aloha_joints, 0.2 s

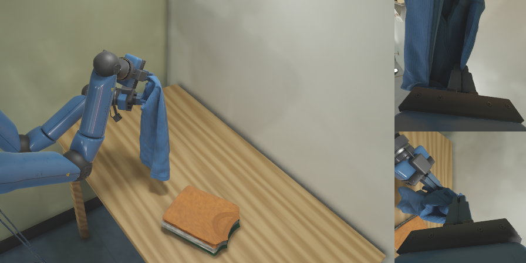R joints -27 49 108 4 -102 90, 642 87 1280, 70 43 -57, 51 27 82, 5. L joints 2 15 111 46 -48 -35, 681 121 1145, 87 -50 -4, 50 87 0, 6. Torso joints 676. Base. Camera 222 -1012 2016, 38 67 -64, 89 -45 6
[0.041, 0.257, 1.936, 0.797, -0.842, -0.618, 0.07, -0.469, 0.855, 1.885, 0.074, -1.779, 1.574, 0.05, 0.676, 0.000, 0.000, 0.000]

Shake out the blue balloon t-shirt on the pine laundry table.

[0.042, 0.262, 1.946, 0.778, -0.861, -0.623, 0.05, -0.468, 0.855, 1.887, 0.068, -1.783, 1.562, 0.04, 0.676, 0.000, 0.000, 0.000]
